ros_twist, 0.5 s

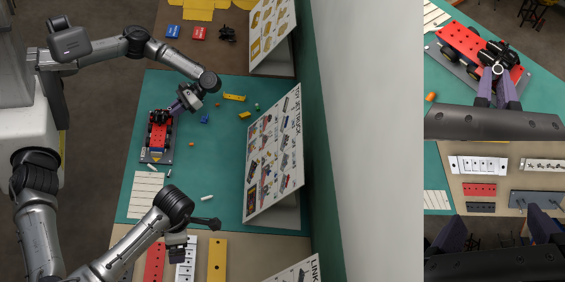R 391 -429 1075, 0 0 -100, 0 -100 0, 94. L 457 191 887, -82 -26 -51, -30 95 0, 12. Base. Camera 333 -1005 2194, 14 62 -78, 99 -16 5

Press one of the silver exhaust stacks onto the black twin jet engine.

right_twist: {linear: {x: 0.000, y: 0.000, z: 0.000}, angular: {x: 0.00, y: 0.00, z: 0.00}}
right_gripper: {position: 0.094}
left_twist: {linear: {x: -0.001, y: 0.000, z: -0.020}, angular: {x: 0.00, y: 0.00, z: 0.00}}
left_gripper: {position: 0.000}
cmd_vel: {linear: {x: 0.000, y: 0.000}, angular: {z: 0.000}}
